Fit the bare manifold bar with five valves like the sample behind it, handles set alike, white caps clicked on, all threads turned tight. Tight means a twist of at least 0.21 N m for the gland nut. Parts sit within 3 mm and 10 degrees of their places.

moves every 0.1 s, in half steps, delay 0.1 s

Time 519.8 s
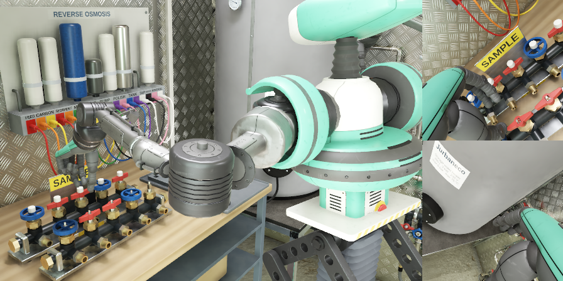C519 R618549576500600500486500599096t515488623i521606624m504606625r487607622l472604602e693538522 L426602463500600500573500432030t515476625i523431626m506431625r490460566l479460559e498561382

L478500474 B504484500
L475500474 B504483500
L476500476 B504483501
L478500474 B504482500
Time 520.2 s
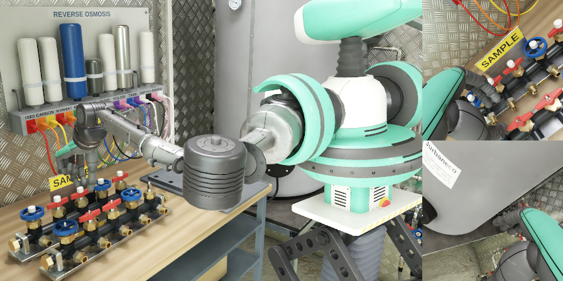C519 R623549581500600500486500599096t515488623i521606624m504606625r487607622l472604602e697538528 L426602464500600500574500432030t515476625i523431626m506431625r490460566l479460559e503560387

L478500474 B504483500
L476500473 B504483500
L476498473 B504483501
L478500474e499510501 B504483501
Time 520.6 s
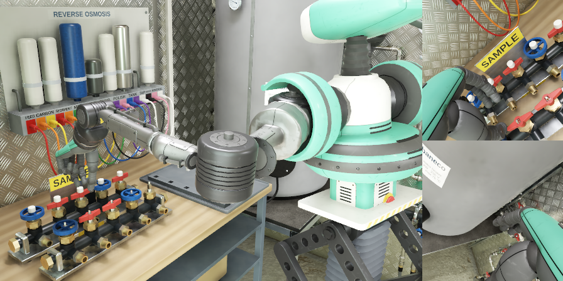C519 R627549586500600500486500599096t515488623i521606624m504606625r487607622l472604602e702538533 L426602464500600500574500432030t515476625i523431626m506431625r490460566l479460559e507560392

L479500476 B504484500
L480500477 B504485500
L480500477 B503485500
L482500479 B503486500
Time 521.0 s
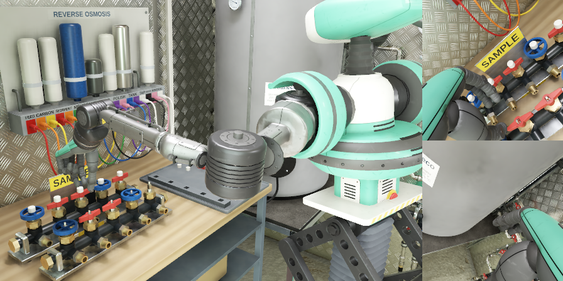C519 R632549592500600500486500599096t515488623i521606624m504606625r487607622l472604602e706538539 L426602464500600500574500432030t515476625i523431626m506431625r490460566l479460559e511562398

L483500480 B503487500
L486500483 B503489500
L486500486 B502490500
L486500486 B502491500
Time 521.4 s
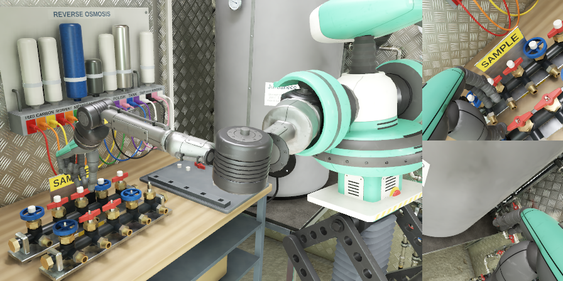C519 R635549596500600500486500599096t515488623i521606624m504606625r487607622l472604602e710538543 L426602464500600500574500432030t515476625i523431626m506431625r490460566l479460559e514562402

L487500487 B502492500
L493500490 B501494500
L494500494 B501495500
L496500493
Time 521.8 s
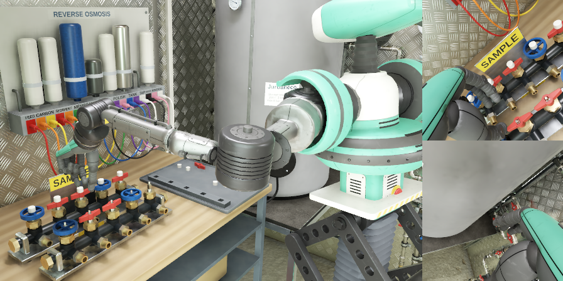C519 R637549598500600500486500599096t515488623i521606624m504606625r487607622l472604602e712538545 L426602464500600500574500432030t515476625i523431626m506431625r490460566l479460559e515562405

B501498500
hold
hold
hold
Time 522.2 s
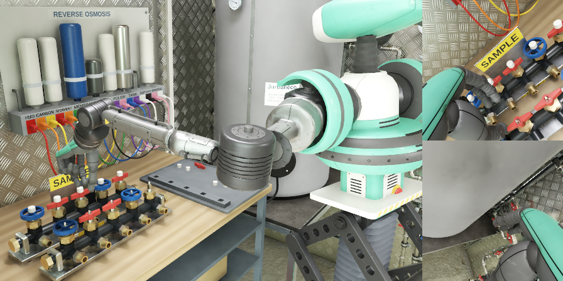C519 R637549599500600500486500599096t515488623i521606624m504606625r487607622l472604602e713538546 L426602464500600500574500432030t515476625i523431626m506431625r490460566l479460559e516562406

L504486510500504500500t500498500i500501500
L513476524500508500500t500494498i500503499m500503499r500500499
L528482560500520500500t500498500i500502500m500502500r500500501
L543500589500532500500t500497500i500502500m500501500r500499500
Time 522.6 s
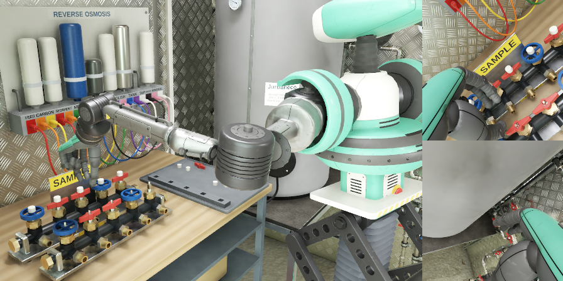C519 R637549599500600500486500599096t515488623i521606624m504606625r487607622l472604602e713538546 L428599467499600500571500430025t515472624i523433625m506433625r490460566l479460559e516561406

L553510614500540500500t500494499i500503499m500502499r500500498l500500498
L557516621500542500500t500501500i501500500m500501500r500501500l500501500
L560518623501542499500i500499500m500500501r500500501
L560520623501542499500m500499501e452504539
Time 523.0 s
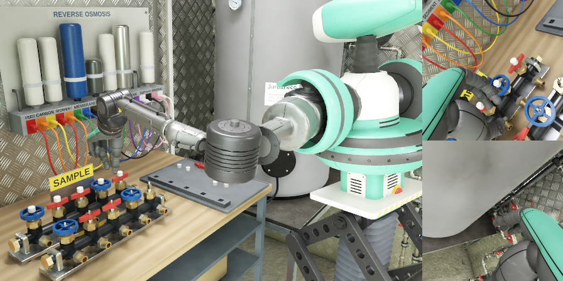C519 R638549599500600500486500599096t515488623i521606624m504606625r487607622l472604602e713538546 L438601490499600499549500413021t515470624i524434625m506434625r490460565l479461559e510560410

L560522623500544500500l500500501
L557522623500544500500
L558526622500542500500
L558526622501542499500
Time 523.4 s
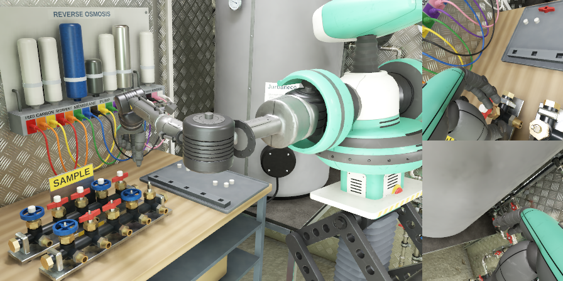C519 R638549599500600500486500599096t515488623i521606624m504606625r487607622l472604602e713538546 L450606515500600499520499402025t515473624i523433625m506433625r490460566l478461560e500560419

L558530622501542499500
L557530621503542500500
L557534621501542501500
L557534621501542501500
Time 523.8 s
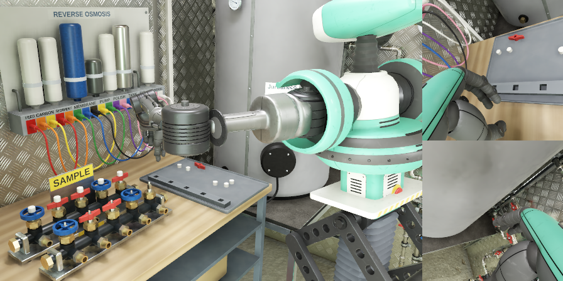C519 R638549599500600500486500599096t515488623i521606624m504606625r487607622l472604602e713538546 L461611537500600500494500400025t515473624i523433625m506433625r490460566l478461560e489559436

L557536621500542500500e467504617
L556538619500542500500e476506624
L556540619501542501500e488514630
L557542618503540500500e500522632
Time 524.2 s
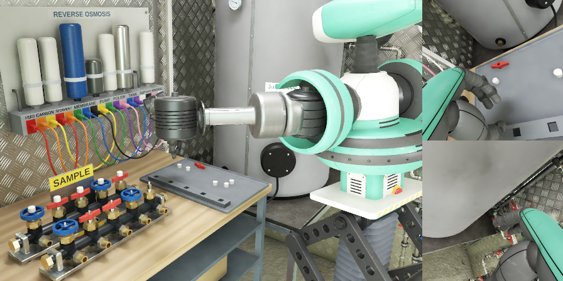C519 R637549599500600500486500599096t515488623i521606624m504606625r487607622l472604602e713539546 L474620564500600499461499408025t515473624i523433625m506433625r490460566l478461560e481560460

L556544616503540500500
L554544615501540501500
L550542608501538501500
L545538597501534501500
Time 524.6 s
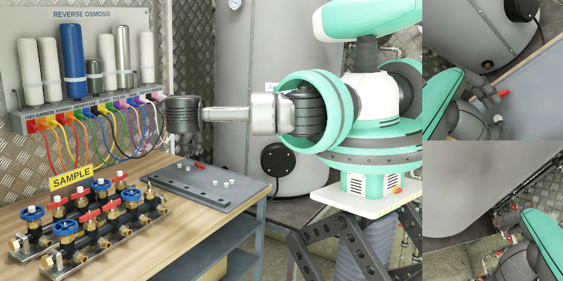C519 R637549599500600500486500599096t515488623i521606624m504606625r487607622l472604602e713538546 L485629588500600500437500423025t515473624i523433625m506433625r490460566l478461560e484565488

L535534570501524501500
L524526544500514500500
L508514520501506501500
hold
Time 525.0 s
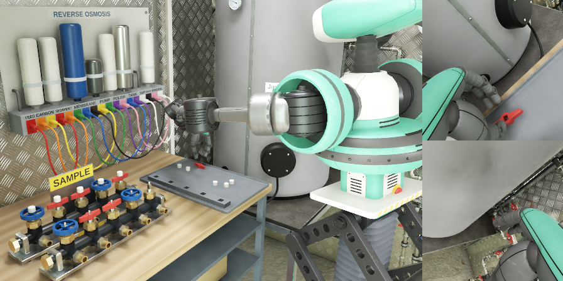C519 R638549599500600500486500599096t515488623i521606624m504606625r487607622l472604602e713538546 L492636601501600499426500433025t515473624i523433625m506433625r490460566l478461560e494571509

hold
L499500499500500500500
hold
hold
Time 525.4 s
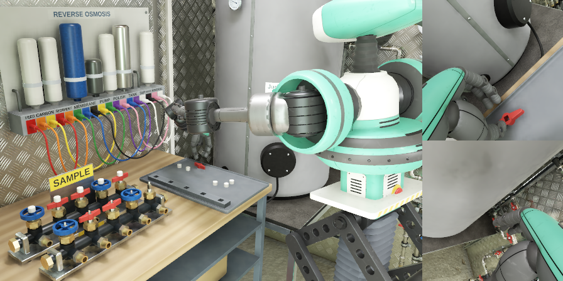C519 R637549599500600500486500599096t515488623i521606624m504606625r487607622l472604602e713538546 L491636601500600500425500434025t515473624i523433625m506433625r490460566l478461560e495572510

L499516501
L496532501500502500500
L497540503
L499536501
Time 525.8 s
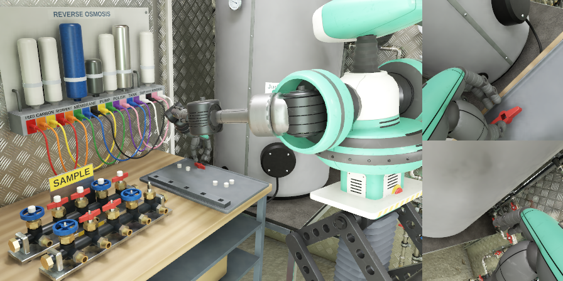C519 R638549599500600500486500599096t515488623i521606624m504606625r487607622l472604602e713538546 L491640602500600500425500434025t515473624i523433625m506433625r490460566l478461560e496574511

L501530501
L501526499
L500514500
hold
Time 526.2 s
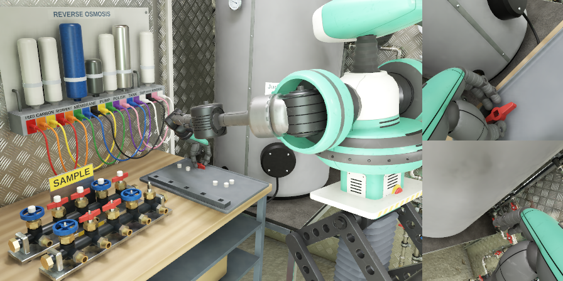C519 R638549599500600500486500599096t515488623i521606624m504606625r487607622l472604602e713538546 L491646602500600500425500434024t515473624i523433625m506436624r490460566l478461560e499577513

L500508500m500497501
Lm500496501
L500506500t500498500i500501500m500500501
L500502500t500495500i500504500m500502501e497492500
L500498500
L500496500t500495500i500504500m500504501
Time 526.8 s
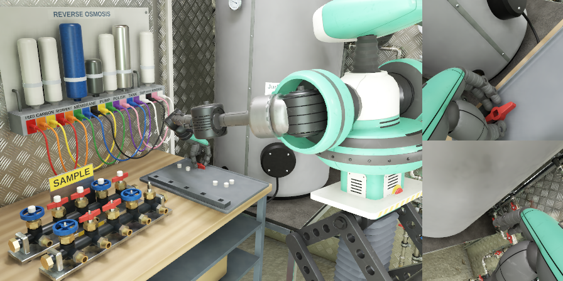C519 R638549598500600500486500599096t515488623i521606624m504606625r487607622l472604602e713538546 L491646602500600500424500434021t515472624i524435625m506437625r490460566l478461560e499577514

Lt500496500i500504500m500504500
Lt500496500i500504500m500505500
Lt500499500i500499500m500501500
Lt500495498i500501499m500502499r500500499l501500499
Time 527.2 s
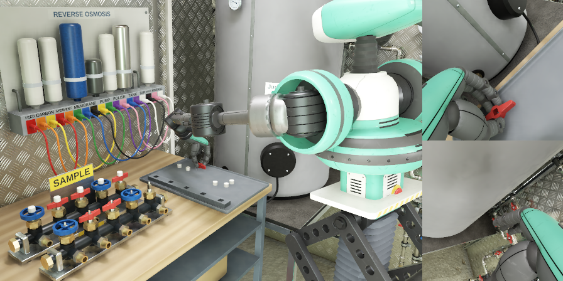C519 R638549599500600500486500599096t515488623i521606624m504606625r487607622l472604602e713539546 L491645602500600500425500434014t515468625i524439625m506441626r490460566l478461560e499576514

L500496500t501490497i499503499m500503498r500500497l501500498
L499478496i499505499m500504498l501500497
L496460487500494500500t500493498i499504499r500500497
L485450462500480500500r500500497l501500497
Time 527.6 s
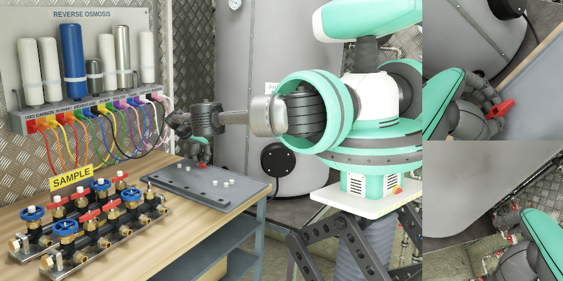C519 R637549599500600500486500599096t515488623i521606624m504606625r487607622l472604602e713539546 L491644602500600500425500434012t516466624i524438625m506441625r490460564l479461558e498575513

L475452435500464500500r500500497
L467452409500452500500t500493498r500500497l500500498e430452361
L463448394501444499500t500491498i500505499m500505498r500500497l500500498e445446350
L463446385500438497500t500490497l500499498
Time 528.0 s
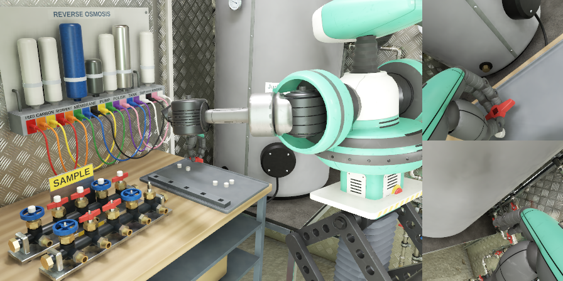C519 R637549599500600500486500599096t515488623i521606624m504606625r487607622l472604602e713539546 L486634590499600500441499419012t515467624i523439625m506441625r490460561l479461555e485568493

L463448382500436497500i499505498r500499497l500499498
L464452381499434499500
L460456379499434499500t501490497l500499499
L460458379499434499500r499499499
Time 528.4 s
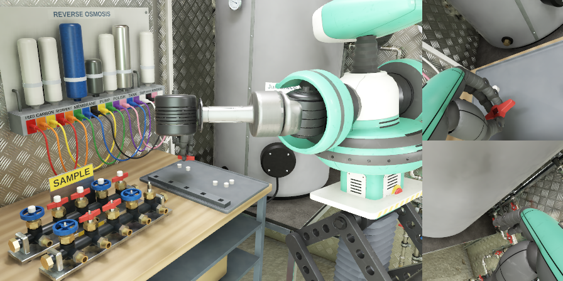C519 R638549599500600500486500599096t515488623i521606624m504606625r487607622l472604602e713539546 L478624567499600501481500402011t515466624i524439625m507441625r490459557l479460552e481559461

L458462378499434499500
L456468378499432499500r500499499l500499499
L456472378499432499500
L456476378497432497500
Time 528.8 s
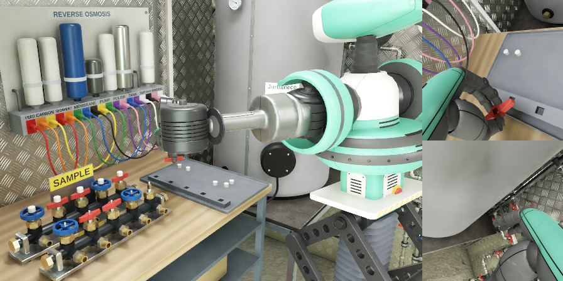C519 R637549599500600500486500599096t515488623i521606624m504606625r487607622l472604602e713539546 L470616542500600501528501404012t515466624i524439625m507441625r490458557l478459551e489559435

L456478378496434499500
Re501500499 L457484385496438499500e560520433
L461490395497444500500
L472506423497458500500
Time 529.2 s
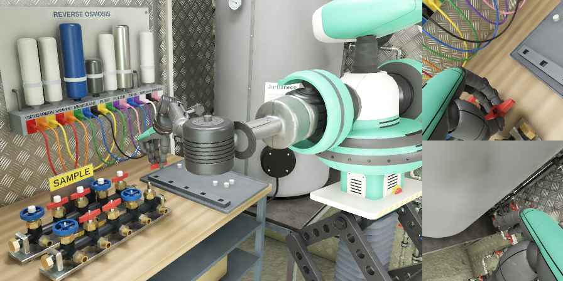C519 R638549599500600500486500599096t515488623i521606624m504606625r487607622l472604602e713539546 L461611518500600501568501426012t515466624i524439625m507441625r490458556l478458551e502562417

L483524455497474500500
L493526482
hold
hold
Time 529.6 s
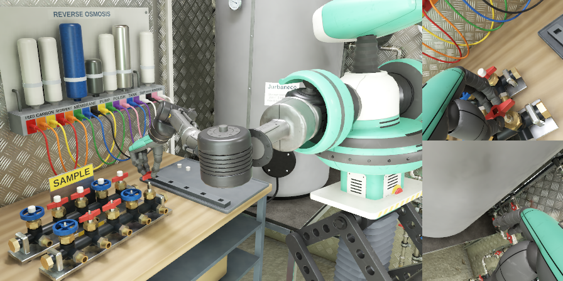C519 R638549599500600500486500599096t515488623i521606624m504606625r487607622l472604602e713538546 L457614507500600501581501442012t515466624i524439625m507441625r490458556l478458551e508564412

L500498500499500499500
hold
hold
L499502499500506503500
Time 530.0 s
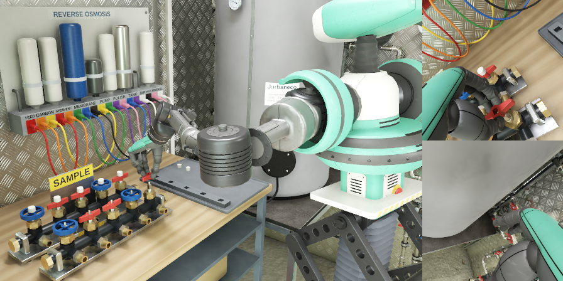C519 R638549599500600500486500599096t515488623i521606624m504606625r487607622l472604602e713538546 L457614507500600500582500442012t515466624i524439625m507441625r490458556l478458551e507564412

L499504499501510504500
L499506496503514506500
L499506496503512506500
L500510497501508504500
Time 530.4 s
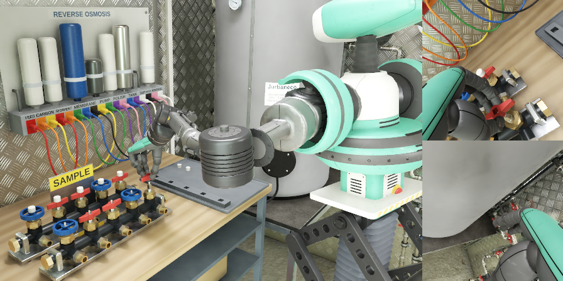C519 R638549599500600500486500599096t515488623i521606624m504606625r487607622l472604602e713538546 L457615507498600501578502437012t515466624i524439625m507441625r490458556l478458551e509564411

L501514499
L500514500
L500510500
L500508500
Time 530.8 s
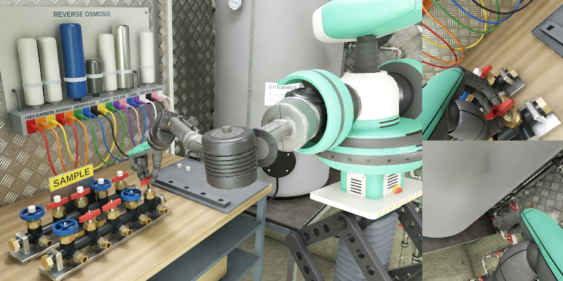C519 R638549599500600500486500599096t515488623i521606624m504606625r487607622l472604602e713538546 L457617506496600502576504435012t515466624i524439625m507441625r490458556l478458551e510564410

L500508500
L500508500
L500506500
L500506500
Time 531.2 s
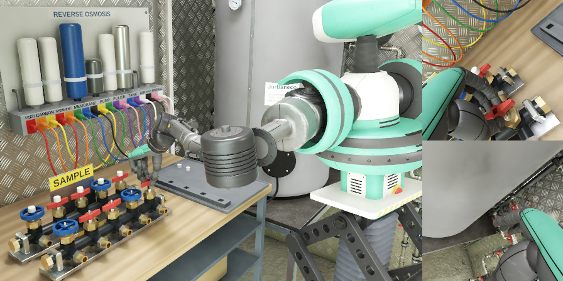C519 R638549599500600500486500599096t515488623i521606624m504606625r487607622l472604602e713538546 L457619506496600502576504435012t515466624i524439625m507441625r490458556l478458551e509563411

hold
hold
hold
L500504500
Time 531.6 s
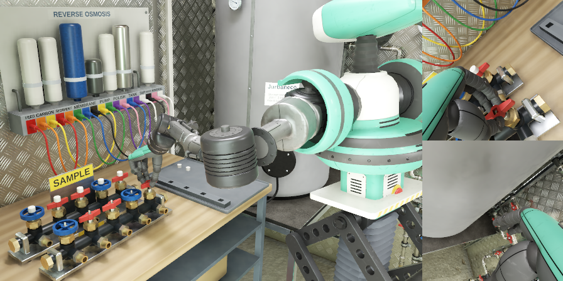C519 R638549599500600500486500599096t515488623i521606624m504606625r487607622l472604602e713538546 L457620506496600502576504435012t515466624i524439625m507441625r490458556l478458551e509563411

L500510500
L500512500
L500512500
hold
